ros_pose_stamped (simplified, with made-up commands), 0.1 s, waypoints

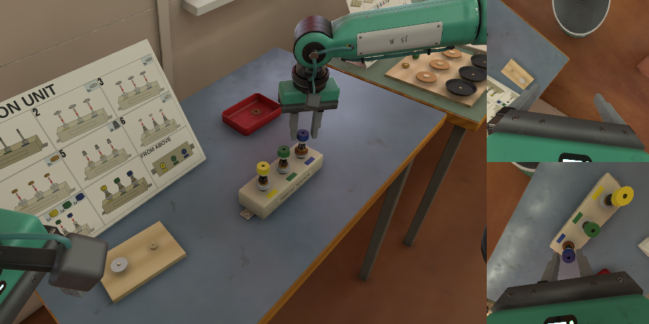R 371 -612 110, 1 -1 -100, 94 34 0, 34. L 537 -40 306, 0 0 -100, 0 100 0, 110. Base. Camera 326 34 636, 20 -70 -69, -97 -24 -3
right_pose: {position: {x: 0.3706, y: -0.6118, z: 0.1104}, orientation: {x: 0.574, y: 0.819, z: -0.002, w: 0.006}}
right_gripper: {position: 0.0336}
left_pose: {position: {x: 0.5368, y: -0.0398, z: 0.3065}, orientation: {x: 0.000, y: -1.000, z: -0.001, w: 0.001}}
left_gripper: {position: 0.1100}
base: {forward: 0.0000, left: 0.0000, turn_left: 0.000}

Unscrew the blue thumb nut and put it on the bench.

right_pose: {position: {x: 0.3712, y: -0.6119, z: 0.1105}, orientation: {x: 0.750, y: 0.662, z: -0.003, w: 0.005}}
left_pose: {position: {x: 0.5368, y: -0.0400, z: 0.3064}, orientation: {x: 0.000, y: -1.000, z: 0.000, w: 0.001}}
base: {forward: 0.0000, left: -0.0001, turn_left: -0.001}
